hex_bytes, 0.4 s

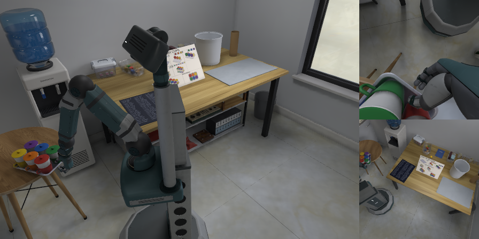R -702 961 1007, -83 48 29, 43 88 -22, 25, tips 15 27 125, 21 67 126, 5 68 125. Base. Camera 1678, -2 56 83, 100 4 0

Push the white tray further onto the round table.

7ED75F7E249D8657ABD067FA81D8068007DB8038007E6809800800800
